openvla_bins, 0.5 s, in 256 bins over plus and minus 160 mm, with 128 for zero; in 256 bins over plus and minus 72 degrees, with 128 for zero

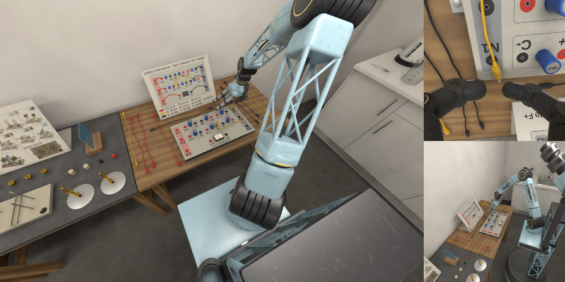R 139 -252 1022, -12 41 90, -94 25 -24, 19, tips 0 -22 158, 30 125 157, 0 20 160, -30 122 159. Base. Camera 789, 0 -56 -83

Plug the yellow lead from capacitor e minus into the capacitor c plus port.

129 156 156 128 127 127 32 128 128 128 128 128 128 128 128 128 128 128 128 128 128 128
